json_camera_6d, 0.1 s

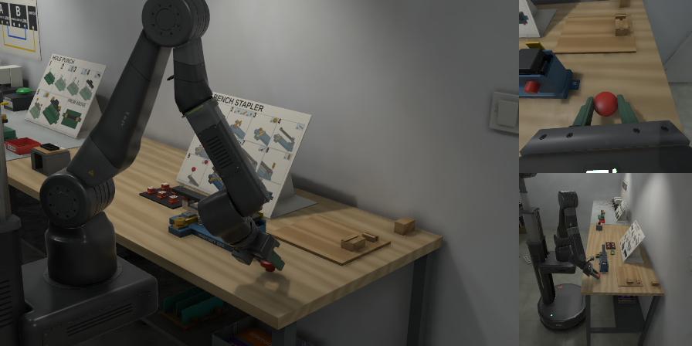R 23 193 1475, 44 52 73, 77 21 -61, 41. Base. Camera 668, 2 -95 -30
{"arm": {"position": [0.023, 0.193, 1.475], "rotation": [0.468, -0.830, 0.304, 0.765, 0.208, -0.609], "gripper": 0.041}, "base": [0.000, 0.000, 0.000]}

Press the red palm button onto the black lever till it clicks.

{"arm": {"position": [0.016, 0.155, 1.476], "rotation": [0.467, -0.830, 0.304, 0.765, 0.207, -0.610], "gripper": 0.032}, "base": [0.000, 0.000, 0.000]}
